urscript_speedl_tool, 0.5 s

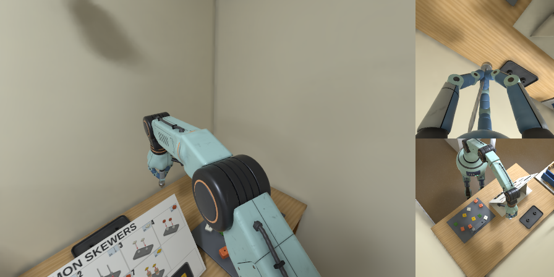R -181 480 593, -12 97 23, -67 9 -73, 0, tips 0 -9 147, 6 3 146, -7 3 146. Base. Camera 738, 0 47 88, 100 0 0

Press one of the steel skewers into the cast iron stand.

speedl(in_tool([-0.049, 0.209, 0.096, -0.08, -0.12, -0.41]), a=5)
rq_move(255)
set_thumb([0.000, 0.000, 0.000])
set_index([0.000, 0.000, 0.000])
set_middle([0.000, 0.000, 0.000])
set_base([0.000, 0.000, 0.000])
